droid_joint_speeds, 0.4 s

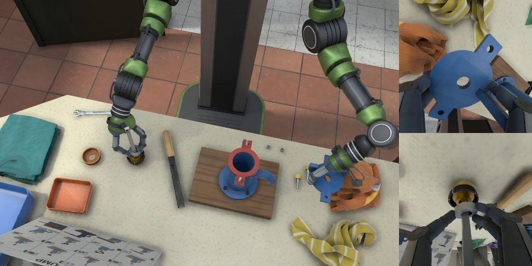R joints 9 -7 85 -13 -32 -121, 525 -247 70, 35 34 -87, -66 75 2, 29, tips 0 -24 145, 12 25 146, -12 19 145. L joints 31 15 76 52 -91 89, 551 370 160, 12 -17 -98, 48 -85 20, 66, tips 0 43 143, 12 -41 145, -12 -38 145. Torso joints 831. Camera 1038 64 1277, -45 -8 -89, -18 98 1

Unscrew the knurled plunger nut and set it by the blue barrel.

[0.15, -0.04, 0.41, 0.46, -0.43, -0.30, 0.88, 0.000, -0.015, 0.005, 0.000, 0.010, 0.005, 0.000, 0.014, 0.006, 0.00, 0.00, 0.00, 0.00, 0.00, 0.00, 0.59, 0.000, 0.000, 0.000, 0.000, 0.000, 0.000, 0.000, 0.000, 0.000, 0.000]
